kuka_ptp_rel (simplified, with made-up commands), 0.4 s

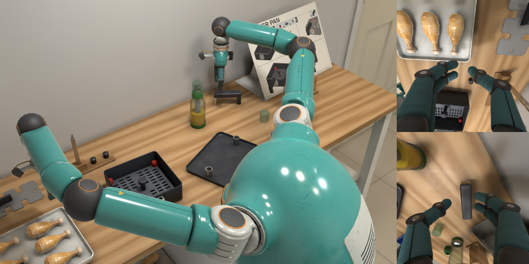R joints 102 104 -72 87 106 -94 69, 463 -515 107, 0 2 -100, 50 -87 -1, 43, tips 0 -30 145, 12 29 146, -12 30 146. L joints 126 58 -93 61 -70 93 5, 630 245 120, 0 0 -100, 91 -42 -1, 18, tips 0 18 146, 12 -17 146, -12 -17 146. Torso joints 405. Base. Camera -196 838 1068, 38 -68 -63, -88 -48 -2

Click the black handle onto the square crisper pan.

R: PTP_REL {A1 -1.16, A2 -0.68, A3 -0.59, A4 -1.18, A5 -0.23, A6 1.54, A7 -0.99}
R: GRIP(42.5)
L: PTP_REL {A1 -0.01, A2 -0.07, A3 0.00, A4 -0.10, A5 0.00, A6 0.01, A7 -0.03}
L: GRIP(17.7)
